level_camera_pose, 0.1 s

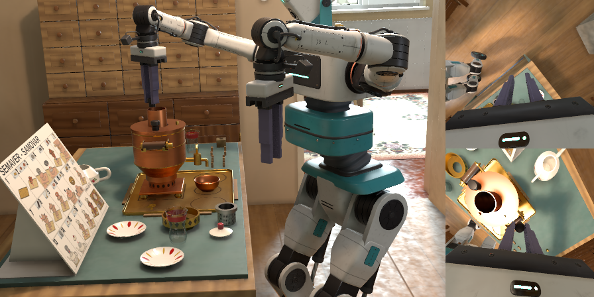R -240 387 1916, 0 100 0, -67 0 75, 25. L 88 390 1276, -1 100 0, -52 -1 -85, 31. Base. Camera 675, -1 28 96, 100 4 0
R440597729500600500433500575025 L522597569499600500448499415031 B500500500

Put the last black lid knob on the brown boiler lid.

R440597729500600500433500575016 L522597569500600500448500415031 B500500518
